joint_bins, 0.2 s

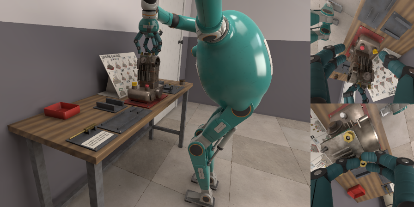R joints 121 20 -70 85 98 -95 -65, 412 126 975, 0 0 -100, -91 41 0, 5, tips 0 -12 130, 12 6 129, -12 13 132. L joints 94 125 -61 135 123 -72 -121, 327 326 1003, 11 -24 -97, 91 42 0, 63, tips 0 41 145, 12 -39 147, -12 -39 147. Torso joints 417. Base. Camera -89 1158 1063, 38 -86 -33, -91 -42 4

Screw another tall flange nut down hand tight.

133 129 122 129 133 133 221 0 128 129 127 128 126 127 128 127 128 128 128 128 128 128 128 128 128 128 128 128 128 128 128 128 128 128 128 128 128 128
